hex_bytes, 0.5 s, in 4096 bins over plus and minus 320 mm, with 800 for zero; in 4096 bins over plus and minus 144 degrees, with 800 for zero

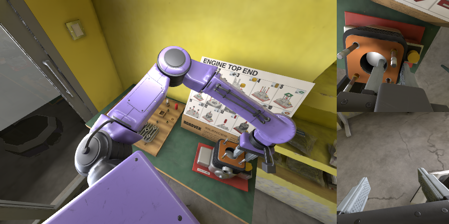R 83 1002 -390, -61 57 -55, -68 0 74, 94. L 300 502 191, 0 100 0, 93 0 -36, 34. Base. Head 48 50. Camera 1488, 0 77 64, 100 0 0

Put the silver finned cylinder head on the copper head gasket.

8008008008008008000008067B2619800800800A0F800800800800800
